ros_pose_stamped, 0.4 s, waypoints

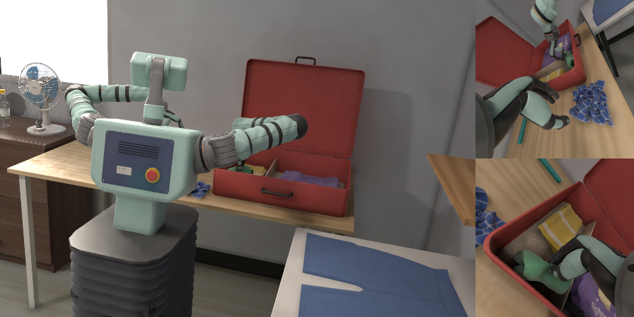R 524 -198 126, -26 0 -97, 97 -1 -26, 1, tips 5 35 102, 15 45 103, 3 51 105. L 474 91 242, 0 0 -100, -50 87 0, 37, tips 12 -14 104, 17 -64 105, 3 -64 105. Base. Camera -1212 -583 748, 93 21 -31, 25 -97 8
right_pose: {position: {x: 0.5241, y: -0.1976, z: 0.1262}, orientation: {x: -0.703, y: -0.699, z: 0.092, w: 0.090}}
right_gripper: {position: 0.0007}
right_thumb: {thumb_x: 0.0047, thumb_y: 0.0348, thumb_z: 0.1021}
right_index: {index_x: 0.0145, index_y: 0.0454, index_z: 0.1035}
right_middle: {middle_x: 0.0034, middle_y: 0.0509, middle_z: 0.1051}
left_pose: {position: {x: 0.4742, y: 0.0909, z: 0.2424}, orientation: {x: 0.259, y: -0.966, z: 0.000, w: 0.002}}
left_gripper: {position: 0.0366}
left_thumb: {thumb_x: 0.0123, thumb_y: -0.0145, thumb_z: 0.1043}
left_index: {index_x: 0.0175, index_y: -0.0639, index_z: 0.1052}
left_middle: {middle_x: 0.0034, middle_y: -0.0635, middle_z: 0.1051}
base: {forward: 0.0000, left: 0.0000, turn_left: 0.000}

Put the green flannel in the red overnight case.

right_pose: {position: {x: 0.6045, y: -0.1974, z: 0.0856}, orientation: {x: -0.699, y: -0.696, z: 0.115, w: 0.113}}
right_gripper: {position: 0.0000}
right_thumb: {thumb_x: 0.0162, thumb_y: 0.0578, thumb_z: 0.0905}
right_index: {index_x: 0.0162, index_y: 0.0319, index_z: 0.0971}
right_middle: {middle_x: 0.0038, middle_y: 0.0404, middle_z: 0.1006}
left_pose: {position: {x: 0.4738, y: 0.0910, z: 0.2427}, orientation: {x: 0.258, y: -0.966, z: 0.000, w: 0.001}}
left_gripper: {position: 0.0374}
left_thumb: {thumb_x: 0.0122, thumb_y: -0.0147, thumb_z: 0.1043}
left_index: {index_x: 0.0175, index_y: -0.0643, index_z: 0.1060}
left_middle: {middle_x: 0.0034, middle_y: -0.0635, middle_z: 0.1052}
base: {forward: 0.0000, left: -0.0001, turn_left: 0.000}
